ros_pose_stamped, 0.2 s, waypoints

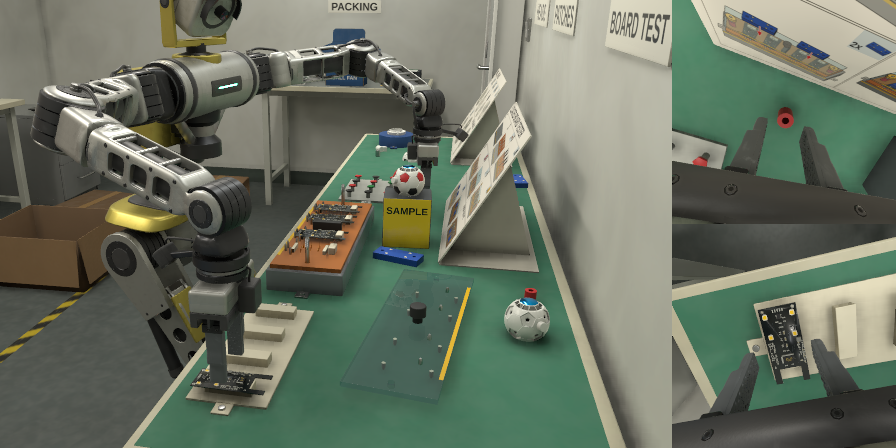R 435 -556 853, -1 0 -100, -21 98 0, 57. L 479 278 861, 0 0 -100, 31 -95 0, 36. Base. Camera 834 -1162 1291, -36 87 -33, 93 38 0
right_pose: {position: {x: 0.4346, y: -0.5557, z: 0.8527}, orientation: {x: 0.107, y: -0.994, z: 0.001, w: 0.003}}
right_gripper: {position: 0.0569}
left_pose: {position: {x: 0.4792, y: 0.2781, z: 0.8611}, orientation: {x: -0.988, y: -0.156, z: -0.001, w: 0.002}}
left_gripper: {position: 0.0359}
base: {forward: 0.0000, left: 0.0000, turn_left: 0.000}

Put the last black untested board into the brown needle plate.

right_pose: {position: {x: 0.4374, y: -0.5544, z: 0.8302}, orientation: {x: 0.097, y: -0.995, z: 0.001, w: 0.002}}
left_pose: {position: {x: 0.4794, y: 0.2780, z: 0.8610}, orientation: {x: -0.988, y: -0.156, z: -0.001, w: 0.002}}
base: {forward: 0.0001, left: 0.0000, turn_left: 0.000}
